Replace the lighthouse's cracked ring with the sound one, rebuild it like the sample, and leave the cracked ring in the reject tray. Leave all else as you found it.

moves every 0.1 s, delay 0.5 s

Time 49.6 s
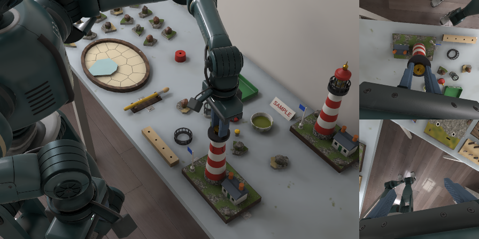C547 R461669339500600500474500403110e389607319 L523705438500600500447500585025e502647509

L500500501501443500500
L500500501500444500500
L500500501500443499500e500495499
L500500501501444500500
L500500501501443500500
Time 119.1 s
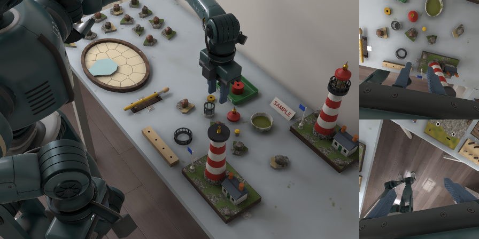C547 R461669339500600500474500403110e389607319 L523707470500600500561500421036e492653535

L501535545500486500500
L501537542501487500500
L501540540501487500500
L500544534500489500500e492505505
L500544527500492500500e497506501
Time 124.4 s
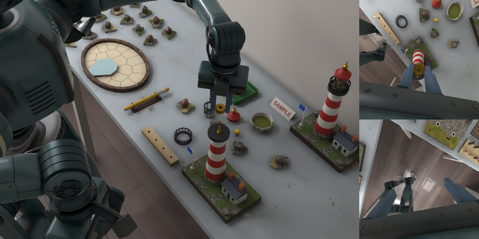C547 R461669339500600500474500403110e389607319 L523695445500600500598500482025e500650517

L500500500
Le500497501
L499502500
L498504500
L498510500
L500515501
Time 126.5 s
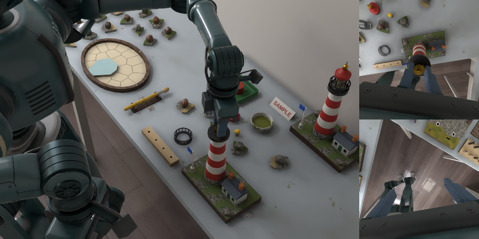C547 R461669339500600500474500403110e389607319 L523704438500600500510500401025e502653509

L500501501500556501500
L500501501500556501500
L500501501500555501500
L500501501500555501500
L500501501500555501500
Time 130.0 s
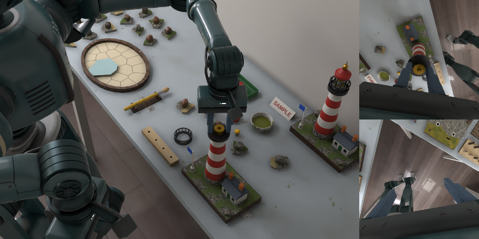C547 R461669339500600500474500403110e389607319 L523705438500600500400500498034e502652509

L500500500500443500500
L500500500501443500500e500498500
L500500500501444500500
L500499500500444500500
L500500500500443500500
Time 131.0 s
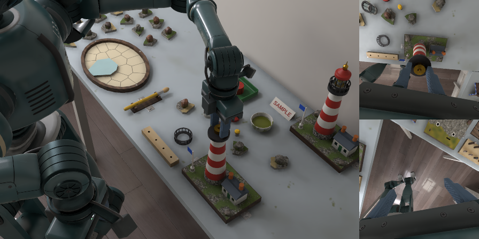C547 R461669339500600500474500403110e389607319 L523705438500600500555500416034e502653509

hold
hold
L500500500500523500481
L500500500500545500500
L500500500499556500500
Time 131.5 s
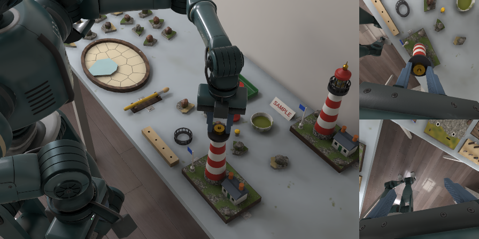C547 R461669339500600500474500403110e389607319 L523705438500600500600500491034e502654509

L499500500499557500500
L499500500500557500500
L499500500500557500500e500496500
L499500500500556501500
L499500500500557501500
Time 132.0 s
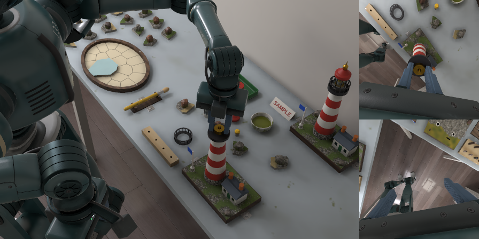C547 R461669339500600500474500403110e389607319 L523705438500600500593500463025e502654509

L499500500500557500500
L499500501500557500500
L499500501500557501500
L499500501500556501500
L499500501500556500500
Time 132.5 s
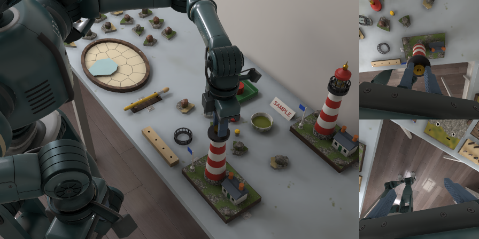C547 R461669339500600500474500403110e389606319 L523705438500600500517500402025e502653509

L499500501500557500500
L499500502500557501500
L500500502500556501500
L500500502500557501500
L500500502500556500500
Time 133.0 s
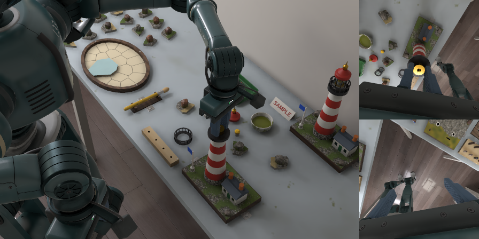C547 R461669339500600500474500403110e389606319 L523705437500600500426500433025e502653509

L500500502500556500500
L500500502500557500500
L501500502500556500500
L501500501501556500500
L501500501501556500500
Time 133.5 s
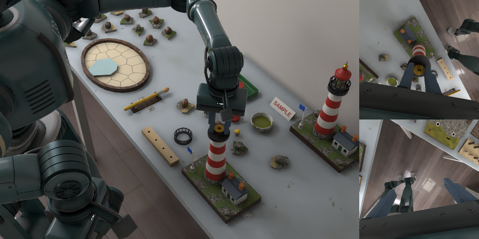C547 R461669339500600500474500403110e389606319 L523705437500600500404500529025e502653509

L501500501500557500500
L501500501500556500500
L501500501500557500500
L501500500500556500500
L501500500500549500500
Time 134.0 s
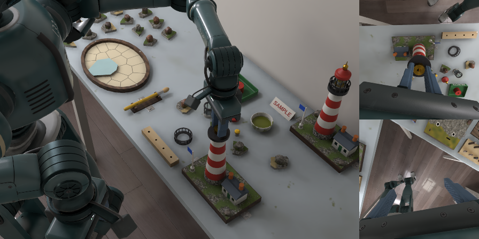C547 R461669339500600500474500403110e389606319 L523705437500600499465501594025e502652509

L501500500500512500500
L501500500500470500510e500498501
L501500500500448500509
L500500500500444500500
L499500500500443500500
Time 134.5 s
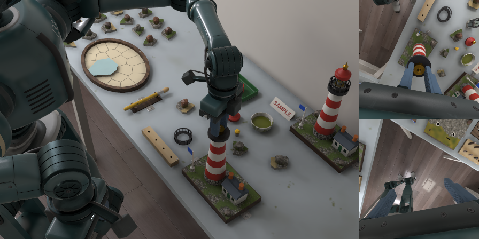C547 R461669339500600500474500403110e389606319 L523705438500600500561500579025e502652509

L499500500500444500500
L500500500500444500500
L500500500500443500500
L500500500500443500500e500499500
L500500500500443500500
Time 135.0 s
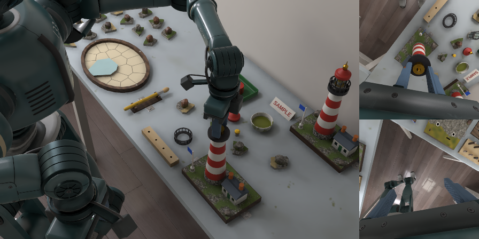C547 R461669339500600500474500403110e389607319 L523705438500600500534500594034e502652509

L500500500501444500500
L500501500501443500500
L500500499500443500500
L500500500500444499500
L500500500500444499500e500498501
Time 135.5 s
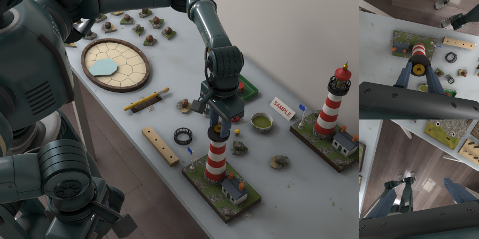C547 R461669339500600500474500403110e389607319 L523705438500600500437500578034e502652509

L500500500500444500500
L500500500500444500500
L500499500500443500500
L500500500501443500500
L500500500501444500500
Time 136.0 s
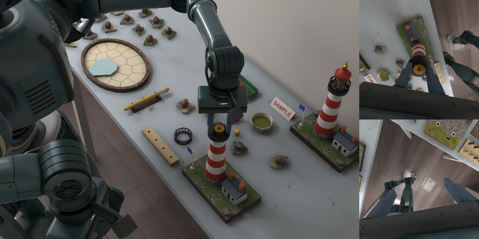C547 R461669339500600500474500403110e389606319 L523705438500600500401500487034e502653509

L500500500500444500500
L500500500500444499500
L500500500500444500500
L500500500500444500500
L500500500501443500500e500498500
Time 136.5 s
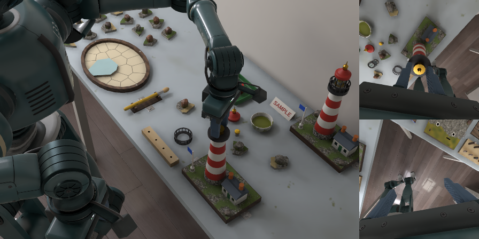C547 R461669339500600500474500403110e389607319 L523705438500600500458500409034e502653509

L500500500501443500500
L500500500500443500500
L500501500500447500500
L500500500500466500500
hold
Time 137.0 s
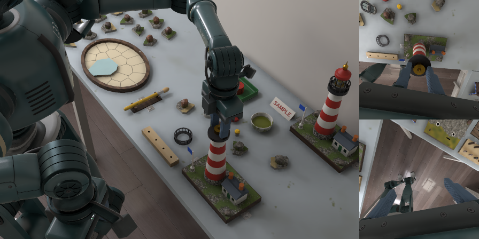C547 R461669339500600500474500403110e389607319 L523705438500600499555500416034e502654509

L500500500500498500500
hold
L500500500500504500482
L500500500500522500500
L500500500500543500500
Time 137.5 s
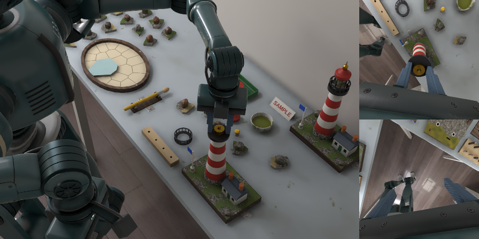C547 R461669339500600500474500403110e389607319 L523705438500600500600500491034e502654509

L500500500500554500500
L500500500500556500500
L500500500500556500500
L500500500500557500500
L500500500500558500500
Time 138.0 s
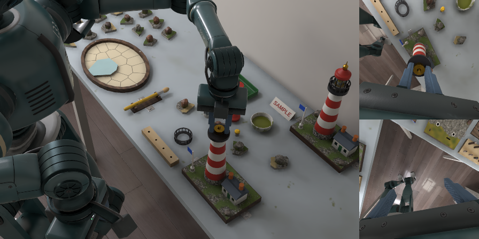C547 R461669339500600500474500403110e389607319 L523705438500600500598500480026e502654509

L499500500500557501500
L499500501500556501500
L499500501499556501500e500497501
L499500501500557501500
L500500501500556501500
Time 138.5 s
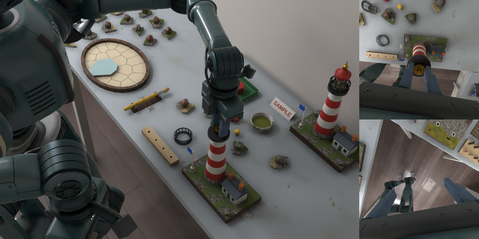C547 R461669339500600500474500403110e389607319 L523705438500600500538500407025e502654509

L500500501500556501500
L500500501499556500500
L500500501499556501500
L500500501500557501500
L500500501500556501500
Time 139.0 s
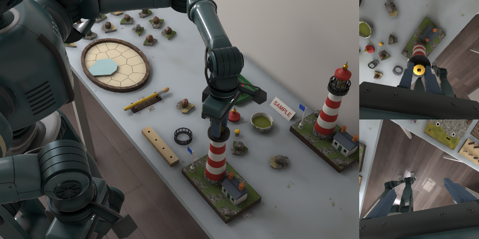C547 R461669339500600500474500403110e389607319 L523705438500600500440500420025e502653509

L500500501500556501500
L500500501500557500500
L500500501500557500500
L500500501500557500500
L500500501500557500500e500495501
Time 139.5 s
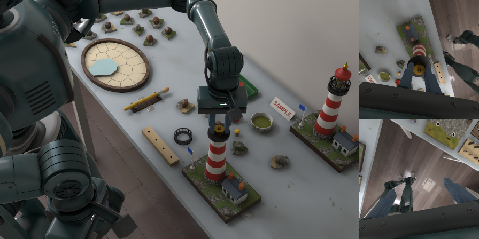C547 R461669339500600500474500403110e389607319 L523705437500600500400500509025e502653509

L500500501500556500500
L500500501500556500500
L500500501500556500500
L500500501500557501500
L500500501500557501500
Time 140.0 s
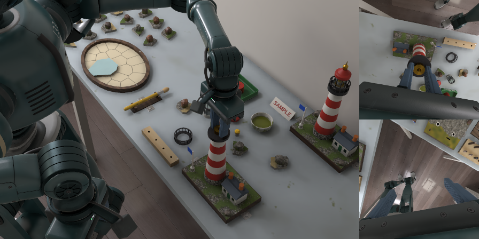C547 R461669339500600500474500403110e389607319 L523705438500600500456500590025e502653509

L500500500500549500500
L500500500500512500500
L500500500500471500510
L500500500500449500508
L500500501500443500500
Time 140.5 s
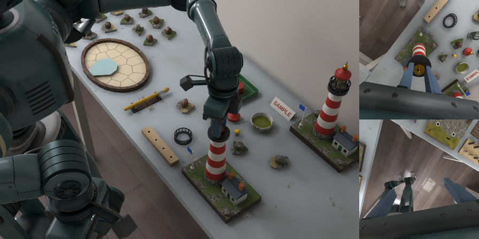C547 R461669339500600500474500403110e389607319 L523705438500600500552500585025e502652509

L500500501500443500500
L500500501500443500500
L500500501501443500500e500499500
L500500500501444500500
L500500499500443499500
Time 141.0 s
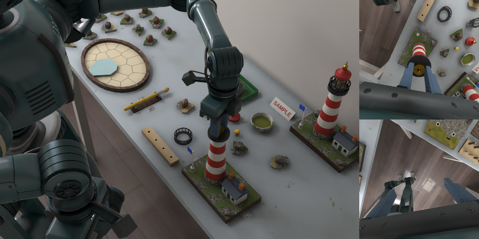C547 R461669339500600500474500403110e389607319 L523705438500600500552500585025e502652509

L500500499500444499500
L500500500500444500500
L500500500500443500500
L500500500500443500500e500497501
L500500500500444500500
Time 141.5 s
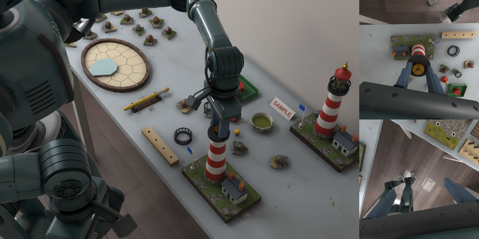C547 R461669339500600500474500403110e389607319 L523705438500600500455499589033e502652509

L500500500500444500500
L500500500501444500500
L500500500501444500500
L500500500500444499500
L500500500500443499500
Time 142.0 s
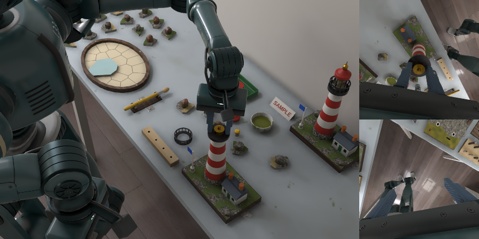C547 R461669339500600500474500403110e389607319 L523705438500600500400500508033e502652509

L500500500500443500500
L500500500500444500500
L500500500501444500500
L500500500501443500500
L500500499500443500500
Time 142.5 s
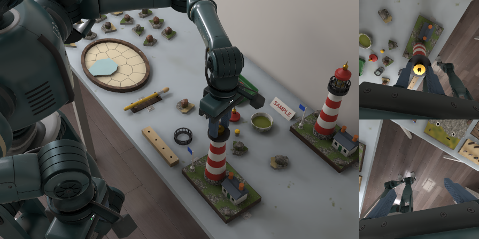C547 R461669339500600500474500403110e389607319 L523705438500600500440500420033e502653509

L500500500500443500500
L500500500500444500500
L500500500501444500500e500498500
L500500500501447500500
L500500500500467500500
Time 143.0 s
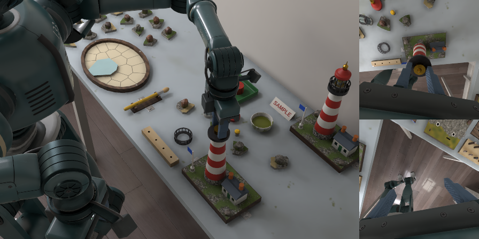C547 R461669339500600500474500403110e389607319 L523705438500600500537500407033e502654509

L500501500500487500500
hold
hold
L500500500500522500482
L500500500500545500500
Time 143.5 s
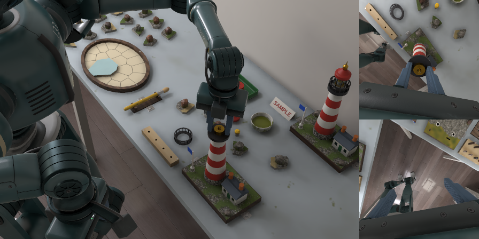C547 R461669339500600500474500403110e389607319 L523705438500600500598500481033e502654509

L500500500500556500500
L500500500499557500500
L500500500499557500500
L499500500500556500500
L499500500500557500500
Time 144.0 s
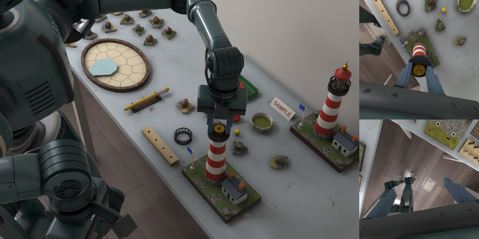C547 R461669339500600500474500403110e389607319 L523705438500600500598500482028e502654509

L499500500500557500500
L499500500500557501500
L499500501500556501500
L499500501500556501500
L499500501500557500500
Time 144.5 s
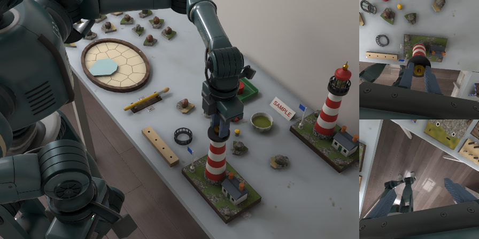C547 R461669339500600500474500403110e389607319 L523705438500600500538500407025e502654509

L499500501500557501500e500495501
L499500501500557501500
L500500501500556501500
L500500501500556501500
L500500501500556501500
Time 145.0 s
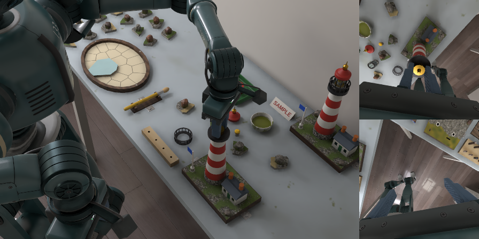C547 R461669339500600500474500403110e389607319 L523706437500600500440500420025e502654509

L500500501500557501500
L500500501500556501500
L500500501500556501500
L500500501500556501500
L500500501500556501500
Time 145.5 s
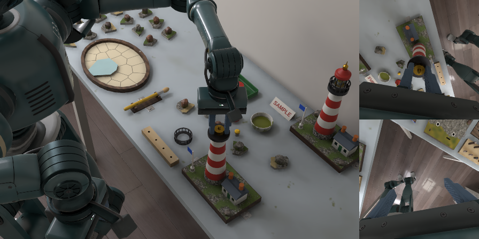C547 R461669339500600500474500403110e389607319 L523706437500600500400500508025e502652509

L501500501500557500500
L501500501500557500500
L501500501500557500500
L501500501500556500500
L501500500500557500500
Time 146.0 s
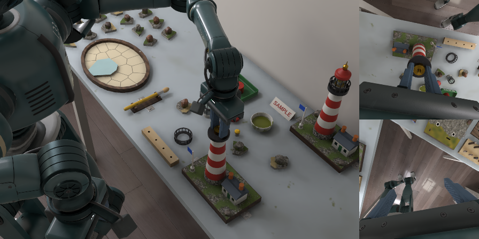C547 R461669339500600500474500403110e389607319 L523706438500600500455500589025e502653509

L501500500500549500500e500497500
L500500500500512500500
L500500500500470500510
L500500500500448500508
L500500500500444500500
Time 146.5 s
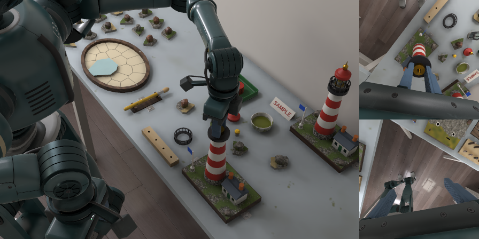C547 R461669339500600500474500403110e389607319 L523706438500600500552500585025e502653509

L501500500500444500500
L501500500500443500500
L500500500500444500500e500497501
L499500500501443500500
L499500500501443500500
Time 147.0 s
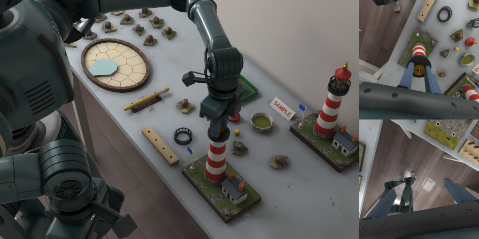C547 R461669339500600500474500403110e389607319 L523706438500600500552500585025e502652509

L500500500500444499500
L500500500500443499500
L500500500500443500500
L500500500500444500500
L500500500500444500500
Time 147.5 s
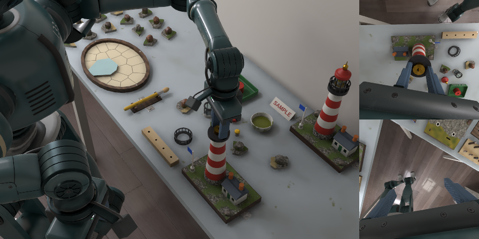C547 R461669339500600500474500403110e389607319 L523706438500600500454500589033e502652509

L500500500500444500500
L500500500501444500500
L500500500501444500500
L500500500500443499500
L500500500500444499500
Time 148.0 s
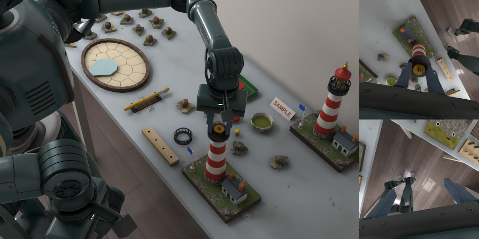C547 R461669339500600500474500403110e389607319 L523706438500600500400500509033e502653509

L500500500500443500500e500499500
L500500500500444500500
L500500500500444500500
L500501500501443500500
L500500500501443500500
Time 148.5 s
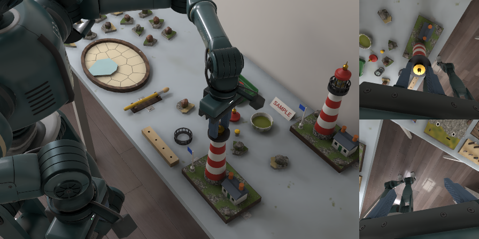C547 R461669339500600500474500403110e389607319 L523706438500600500440500420033e502654509

L500500500500444500500
L500500500500444500500
L500500500500444500500e500497501
L500500500501447500500
L500499500501466500500
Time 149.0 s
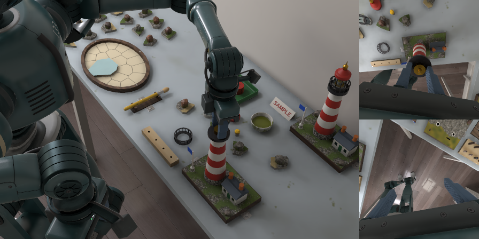C547 R461669339500600500474500403110e389607319 L523706438500600500537500407033e502654509

L500500500500487500500
L500500500
hold
hold
hold
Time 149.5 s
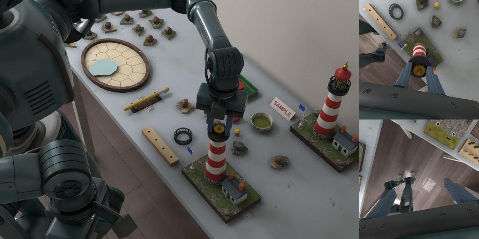C547 R461669339500600500474500403110e389607319 L523706438500600500598500480033e502654509

L500500500500522500482
L500500500500545500500
L500500500500556500500
L500500500500556500500
L499500500500557500500
L499500500500557500500
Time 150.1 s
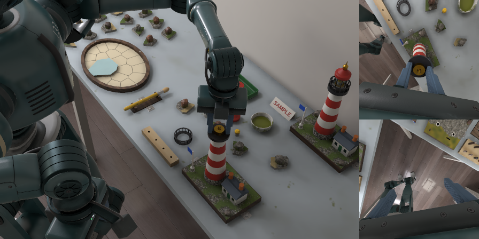C547 R461669339500600500474500403110e389607319 L523706438500600500599500489032e502654509

L499500500500557501500
L499500500500557501500
L499500500500557501500
L499500501500556501500
L499500501500557501500
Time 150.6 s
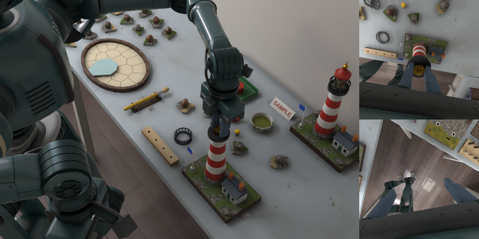C547 R461669339500600500474500403110e389607319 L523706438500600500546500411025e502653509

L499500501500557501500
L499500501500556501500
L499500501500556501500
L499500502500557501500
L500500502500556501500
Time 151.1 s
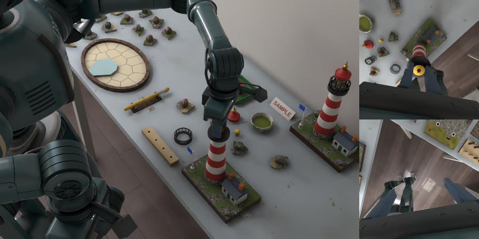C547 R461669339500600500474500403110e389607319 L523706437500600500448500415025e502653509

L500500502500556501500e500496501
L500500502500556501500
L500501502500557501500
L500501502500556501500
L501501501500557501500
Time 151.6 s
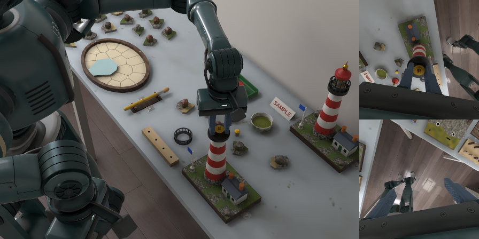C547 R461669339500600500474500403110e389607319 L523706437500600500400500500025e502653509

L501501501500556501500
L501501501500556500500
L501501501500557500500
L501501501500557500500
L501501501500557500500
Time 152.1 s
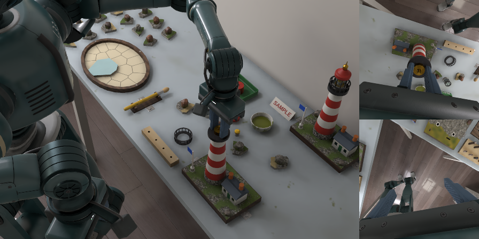C547 R461669339500600500474500403110e389607319 L523706437500600499447501585025e502652509

L501501500500557500500
L501501500500552500500
L500501500500534500500
L500501500500514500500
hold
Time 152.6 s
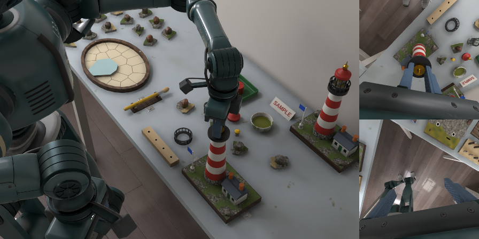C547 R461669339500600500474500403110e389607319 L523706438500600500544500590025e502652509

hold
L500500500500500500500
hold
hold
hold
